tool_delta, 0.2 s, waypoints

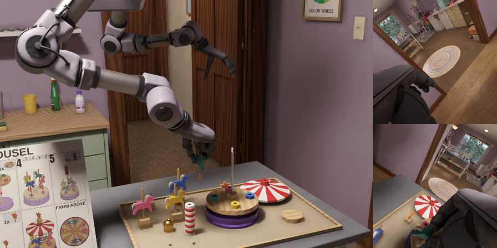R 25 423 1125, 3 98 20, 88 -12 47, 7, tips 14 34 124, 21 56 125, 5 56 125, -12 42 56, -28 40 51. L 131 302 1762, 7 100 0, -99 7 -7, 96, tips 15 12 123, 26 -105 124, 5 -106 125, -16 -106 122, -40 -102 103. Base. Camera 612, -1 28 96, 100 2 0

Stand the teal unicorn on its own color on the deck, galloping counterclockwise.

R473520519490498532493t504522491i499485494m500489494r500500500l500500500 L500500500499500500500 B500500501
